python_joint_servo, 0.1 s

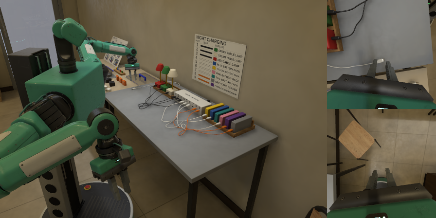R joints 122 90 -101 125 -92 102 -112, 427 -484 217, 21 -14 -97, -57 -82 0, 25. L joints 67 127 -89 86 122 -81 -114, 132 780 89, 11 -29 -95, -92 -38 1, 26. Torso joints 537. Base. Camera 604 -952 723, -12 88 -45, 99 13 1
right.servo_j([2.127, 1.572, -1.755, 2.178, -1.598, 1.781, -1.956])
right.gripper.move(0.025)
left.servo_j([1.175, 2.222, -1.555, 1.504, 2.128, -1.417, -1.992])
left.gripper.move(0.026)
torso.move(0.537)
base.move(0.000, 0.000, 0.000)

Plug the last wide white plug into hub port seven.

left.servo_j([1.187, 2.171, -1.543, 1.456, 2.079, -1.524, -2.284])
